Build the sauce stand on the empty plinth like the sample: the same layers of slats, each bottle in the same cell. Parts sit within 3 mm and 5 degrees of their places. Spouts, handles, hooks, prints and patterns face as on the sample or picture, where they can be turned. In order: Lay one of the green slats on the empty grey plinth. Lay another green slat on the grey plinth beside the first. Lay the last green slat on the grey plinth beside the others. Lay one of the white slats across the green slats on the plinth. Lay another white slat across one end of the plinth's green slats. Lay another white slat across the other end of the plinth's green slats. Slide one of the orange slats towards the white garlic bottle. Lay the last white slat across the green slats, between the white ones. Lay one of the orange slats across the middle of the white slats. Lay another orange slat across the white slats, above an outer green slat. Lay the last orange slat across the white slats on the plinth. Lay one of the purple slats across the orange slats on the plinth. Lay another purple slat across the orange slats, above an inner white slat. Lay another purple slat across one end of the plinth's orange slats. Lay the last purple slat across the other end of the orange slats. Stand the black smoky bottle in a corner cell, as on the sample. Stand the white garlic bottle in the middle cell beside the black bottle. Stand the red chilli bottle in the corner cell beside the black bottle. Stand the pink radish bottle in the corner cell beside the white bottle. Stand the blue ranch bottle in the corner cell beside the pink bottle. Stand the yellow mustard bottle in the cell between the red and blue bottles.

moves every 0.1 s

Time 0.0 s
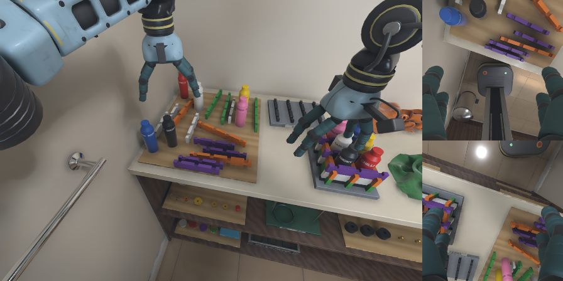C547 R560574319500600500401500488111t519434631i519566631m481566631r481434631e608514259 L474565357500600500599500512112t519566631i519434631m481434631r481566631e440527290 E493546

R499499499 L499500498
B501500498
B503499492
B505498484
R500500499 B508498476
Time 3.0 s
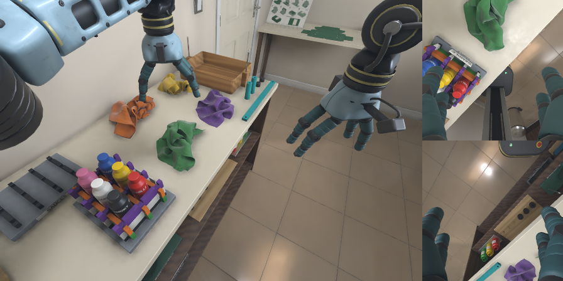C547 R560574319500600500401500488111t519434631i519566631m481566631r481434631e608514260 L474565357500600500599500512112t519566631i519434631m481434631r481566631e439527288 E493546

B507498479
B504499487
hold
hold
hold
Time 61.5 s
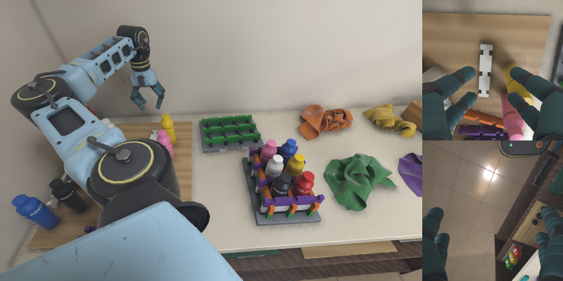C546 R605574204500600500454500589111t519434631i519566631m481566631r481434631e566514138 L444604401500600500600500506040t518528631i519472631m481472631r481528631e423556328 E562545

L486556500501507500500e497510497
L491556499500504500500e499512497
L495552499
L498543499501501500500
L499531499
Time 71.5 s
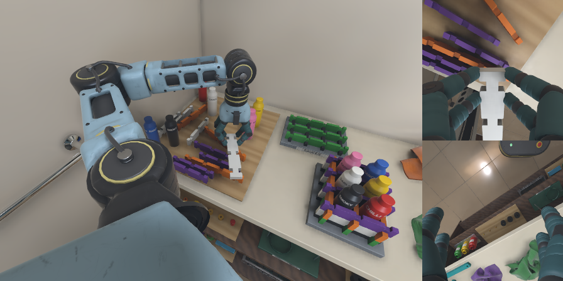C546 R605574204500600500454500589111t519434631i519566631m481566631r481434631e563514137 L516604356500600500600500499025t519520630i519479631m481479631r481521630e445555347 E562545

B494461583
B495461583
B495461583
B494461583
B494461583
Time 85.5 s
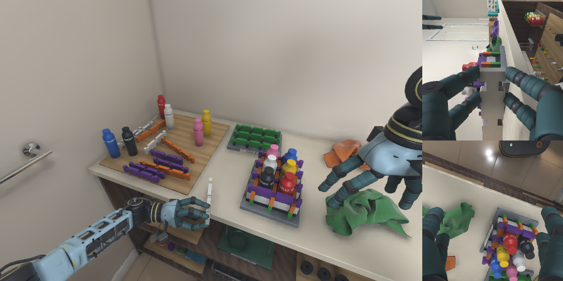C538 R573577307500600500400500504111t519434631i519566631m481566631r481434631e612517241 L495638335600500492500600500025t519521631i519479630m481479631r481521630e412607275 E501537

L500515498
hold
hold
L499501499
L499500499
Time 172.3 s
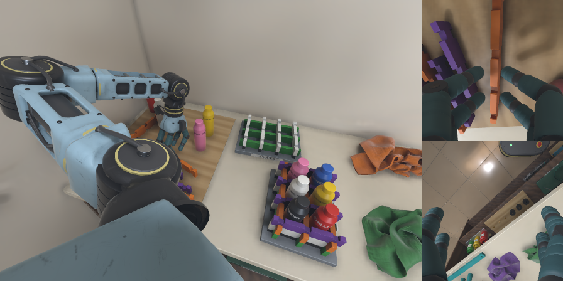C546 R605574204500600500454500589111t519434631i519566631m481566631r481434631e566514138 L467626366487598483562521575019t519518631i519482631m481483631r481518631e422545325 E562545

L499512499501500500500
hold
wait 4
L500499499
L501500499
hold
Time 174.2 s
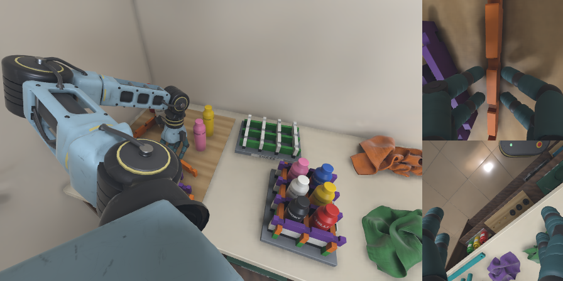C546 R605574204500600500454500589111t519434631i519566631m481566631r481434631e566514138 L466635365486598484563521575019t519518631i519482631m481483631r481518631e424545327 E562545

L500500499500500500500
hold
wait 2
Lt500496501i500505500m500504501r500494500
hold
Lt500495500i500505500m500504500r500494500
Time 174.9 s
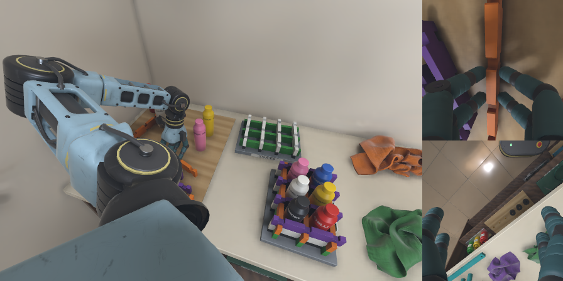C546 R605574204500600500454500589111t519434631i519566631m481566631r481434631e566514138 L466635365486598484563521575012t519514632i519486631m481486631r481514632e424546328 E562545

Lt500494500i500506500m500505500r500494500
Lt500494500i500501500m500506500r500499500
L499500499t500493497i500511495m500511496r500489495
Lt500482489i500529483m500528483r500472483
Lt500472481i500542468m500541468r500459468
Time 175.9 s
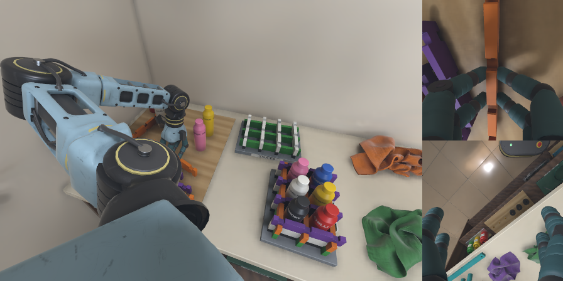C546 R605574204500600500454500589111t519434631i519566631m481566631r481434631e566514138 L466634365486598484563521575005t519510630i519489631m481489631r481510631e423546327 E562545

L501463499
L504450500
L507442501500499500500
L512440502500498500500e497499496
L518441504501497499500e502501503
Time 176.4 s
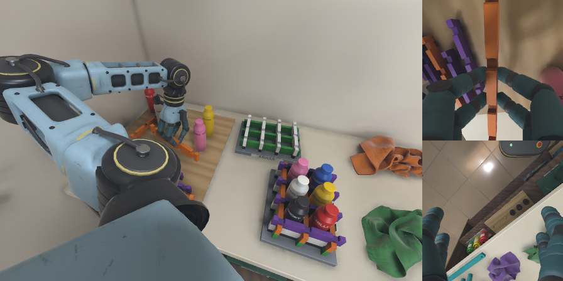C546 R605574204500600500454500589111t519434631i519566631m481566631r481434631e566514138 L469612366487598485562520576005t519510630i519489631m481489631r481510631e421544323 E562545

L525446507501497499500
L533451509501496499500
L542460511501494499500
L550469513502493498500
L555480514502493498500
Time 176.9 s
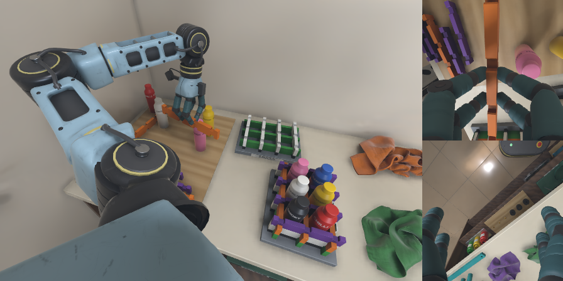C546 R605574204500600500454500589111t519434631i519566631m481566631r481434631e566514138 L485594370490599486556517581005t519510630i519489631m481489631r481510631e428546332 E562545

L556490514502493498500
L555498514502493498500
L552504513503493498500
L550509512503493498500
L549512512503493498500
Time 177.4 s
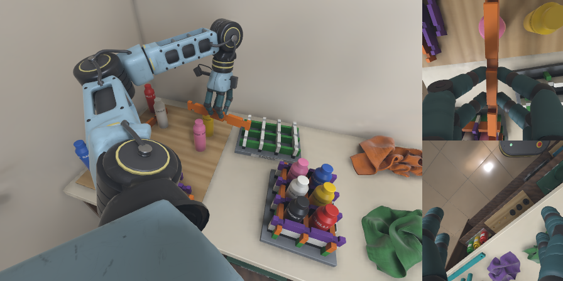C546 R604574204500600500454500589111t519434631i519566631m481566631r481434631e566514138 L508595376493599488548514587005t519510630i519489631m481489631r481510631e444551345 E562545

L549514512503493498500
L549515512503494498500t500473482m500541465
L550516513504494498500
L550517513504494498500
L550518513504493498500e546513508
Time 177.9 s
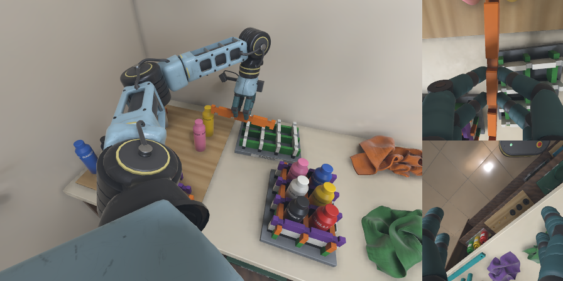C546 R604574204500600500454500589111t519434631i519566631m481566631r481434631e566514137 L529602382496600491540510591005t519510630i519489630m481489631r481510631e462559351 E562545

L549518512503493499500e548510505
L547518512503494499500
L545517511504494499500
L541518510504495499500
L538517510504495498500
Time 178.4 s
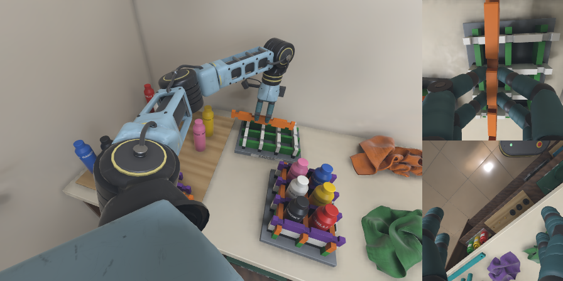C546 R604574204500600500454500589111t519434631i519566631m481566631r481434631e566514137 L548610387498600494532506595005t519510630i519489630m481489631r481510631e482563352 E562545

L535519509503495499500
L532522509503496499500
L525523507503497499500
L515521504502498499500
L505515502
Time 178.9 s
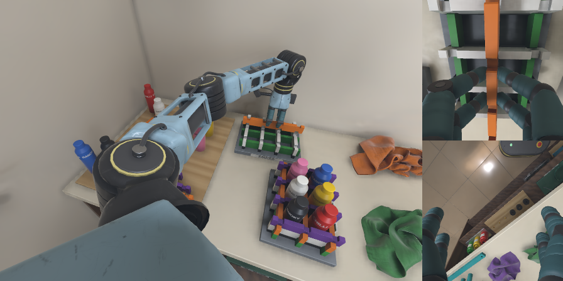C546 R604574204500600500454500589111t519434631i519566631m481566631r481434631e565514137 L559619390499600496527504596005t519510630i519489630m481489631r481510631e496565349 E562545

L500508500
hold
hold
hold
L499500498499500500500
L499501498498501500500
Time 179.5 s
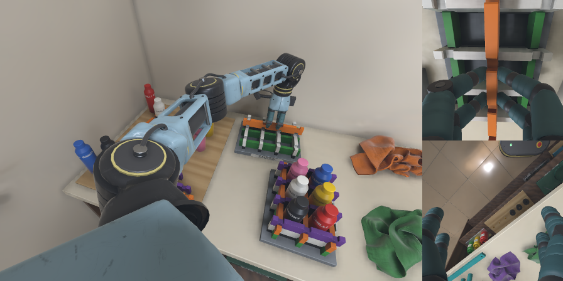C546 R604574204500600500454500589111t519434631i519566631m481566631r481434631e566514137 L560620390499600497527504596005t519510630i519489630m481489631r481510631e497566348 E562545

L499502498496501500500
L500502498496501501500
L500503499496501501500
L499505499497501501500t500473483
L499507499
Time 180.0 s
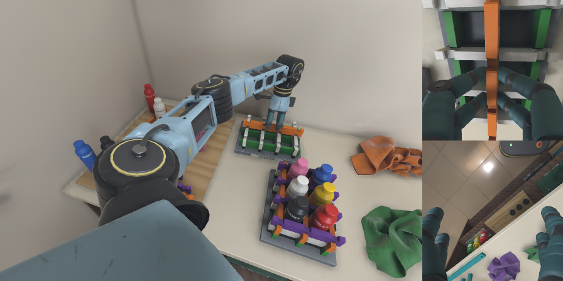C546 R604574204500600500454500589111t519434631i519566631m481566631r481434631e565514137 L560622390498600491528509596005t519510630i519489630m481489631r481510631e501566347 E562545

L499509499
L499509499
L499508499
L499505499
hold
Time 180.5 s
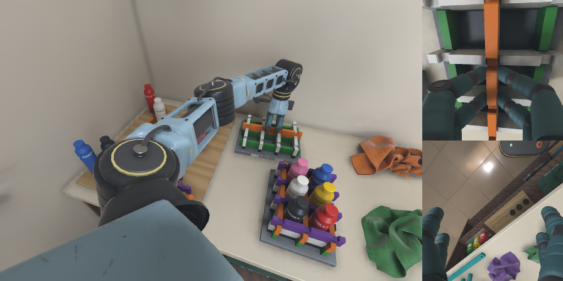C546 R604574204500600500454500589111t519434631i519566631m481566631r481434631e566514137 L560626390498600490528510595005t519510630i519489630m481489630r481510631e502567346 E562545

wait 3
L499501499t500483491i500529482m500529482r500471482
Lt500497499i500505498m500505498r500495498
Lt500502500i500498500m500498500r500502500
Lt500503500i500496500m500496500r500503500
Lt500505500i500495500m500494500r500506500
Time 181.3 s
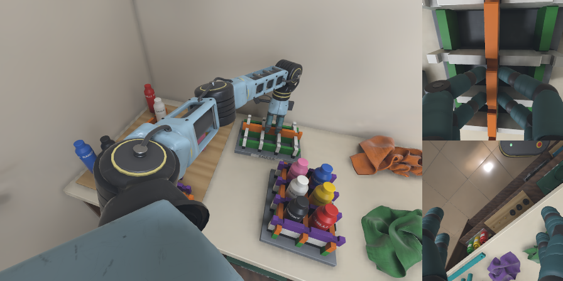C546 R604574204500600500454500589111t519434631i519566631m481566631r481434631e566514138 L560626390498600490528510595011t519513630i519485631m481486631r481513631e502567346 E562545

Lt500507500i500494500m500494500r500507500
Lt500505500i500496500m500496500r500508500
Lr500507500
L499497499t500500501
L498492499
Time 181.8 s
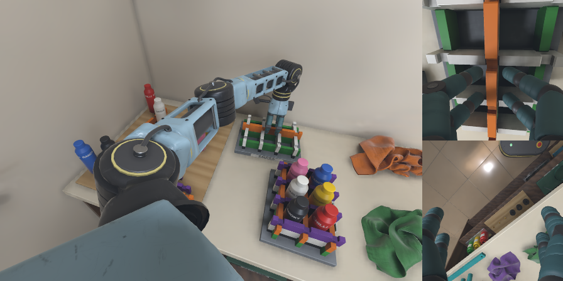C546 R604574204500600500454500589111t519434631i519566631m481566631r481434631e566514137 L560626390498600490528510595022t519519631i519481631m481481631r481522631e502567346 E562545

L498485499r500500501
L498476499r500498500
L499471498r500497500
L500474498
L499482498
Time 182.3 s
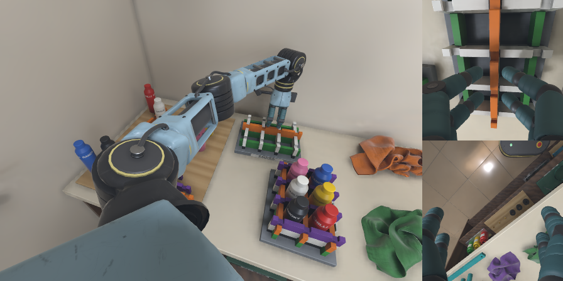C546 R604574204500600500454500589111t519434631i519566631m481566631r481434631e566514137 L560616390498600491528510595021t519519631i519481631m481481631r481520631e501564347 E562545

L499490499
hold
hold
hold
B500500497
B500500484
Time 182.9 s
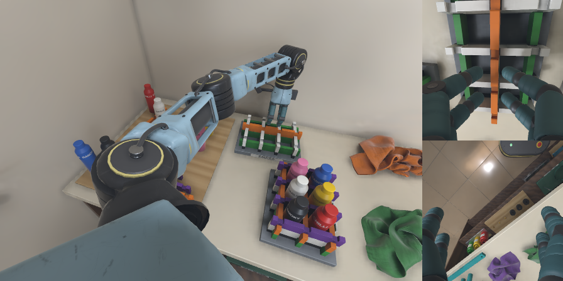C546 R604574204500600500454500589111t519434631i519566631m481566631r481434631e566514137 L560615390498600490528510595021t519519631i519481631m481481631r481519631e501563347 E562545

B499500466
B499500452
B499500448
B499500454
B500500468
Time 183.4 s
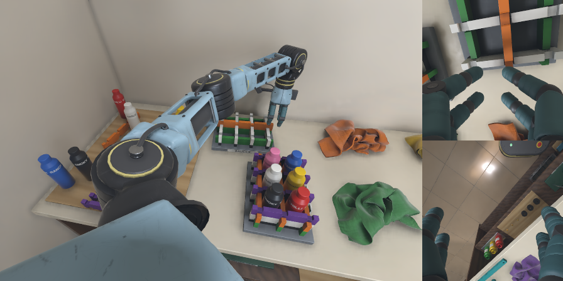C546 R604574204500600500454500589111t519434631i519566631m481566631r481434631e565514138 L560615390498600490528510595021t519519631i519481631m481481631r481519631e501563348 E562545

hold
hold
hold
hold
hold
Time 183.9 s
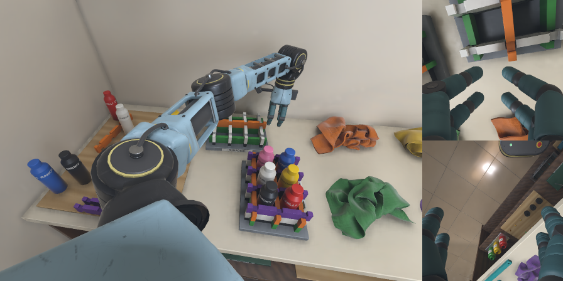C546 R604574204500600500454500589111t519434631i519566631m481566631r481434631e566514137 L560615390498599490528510595021t519519631i519481631m481481631r481519631e501563347 E562545

hold
hold
hold
L498499499
L495494499500499500500
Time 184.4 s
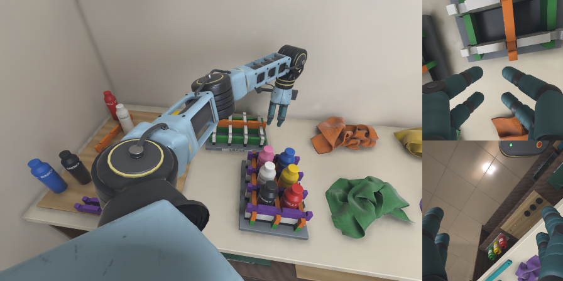C546 R604574204500600500454500589111t519434631i519566631m481566631r481434631e565514137 L560615390498600490528510595021t519519631i519481631m481481631r481519631e501563347 E562545

L491489499500498500500
L482486499500495500500
L473485499500493500500
L465487499501491500500
L461488499501490500500
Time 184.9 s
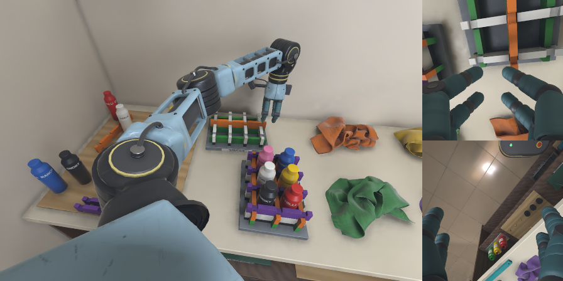C546 R604574204500600500454500589111t519434631i519566631m481566631r481434631e565514137 L552610390499600491521509597021t519519631i519481631m481481631r481519631e491563351 E562545

L457489499500489500500
L453489499500488500500
L450489500500487500500
L447489500500486500500
L445490500500485500500
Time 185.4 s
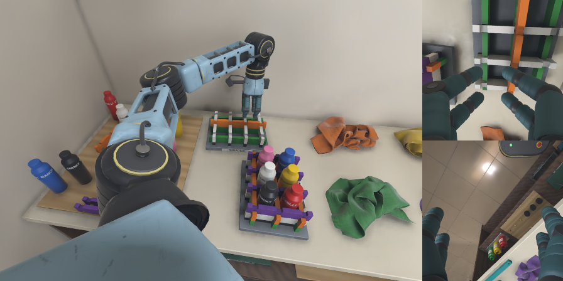C546 R604574204500600500454500589111t519434631i519566631m481566631r481434631e566514137 L533606391501600492504508600021t519519631i519481631m481481631r481519631e470561352 E562545

L443490500500485500500
L441491500500485500500
L439491500500484501500
L438491499501483501500
L436490499501483501500
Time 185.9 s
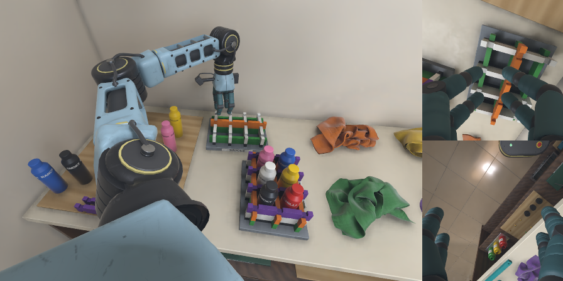C546 R604574204500600500454500589111t519434631i519566631m481566631r481434631e566514137 L508602392502600494481506598021t519519631i519481631m481481631r481519631e448553347 E562545

L434490500501482501500
L431490500500482501500e460481471
L430491500500481501500e463483469
L429491499500481501500e467486469
L428492500501481501500e471488470
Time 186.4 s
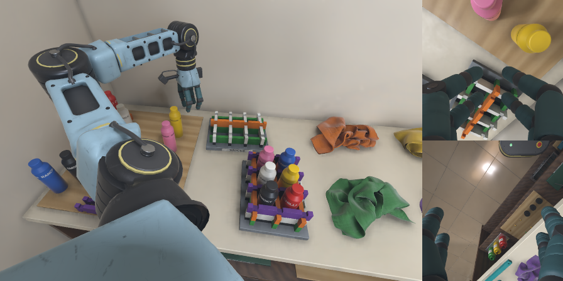C546 R605574204500600500454500589111t519434631i519566631m481566631r481434631e566514138 L480598392503600496455505589021t519519631i519481631m481481631r481519631e431545335 E562545

L428492500501481501500
L428492500501481501500
L429492499501481501500
L429491499501481502500e485495478
L429492499501481502500
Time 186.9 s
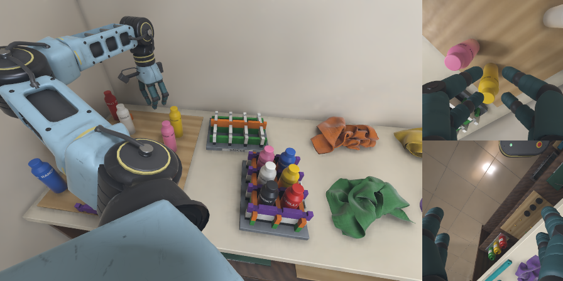C546 R605574204500600500454500589111t519434631i519566631m481566631r481434631e566514138 L449595393503600498432503573021t519519631i519481631m481481631r481519631e421541323 E562545

L428492500501481502500
L428493500500481502500
L430494500500481501500
L433499500500482502500
L438509500501483502500e499506502
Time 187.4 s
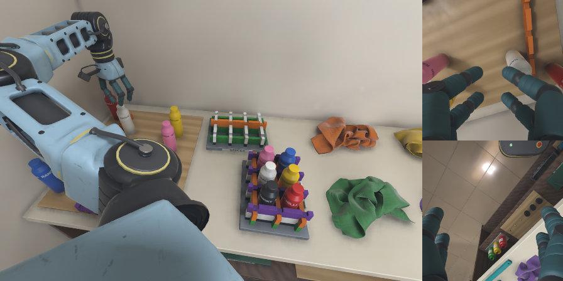C546 R605574204500600500454500589111t519434631i519566631m481566631r481434631e567514138 L419593394502600499414503551021t519519631i519481631m481481631r481519631e419540318 E562545

L443521500501485502500e499514505
L452535500501487502500
L462546500500490502500
L474553500500493502500
L483555501501495502500
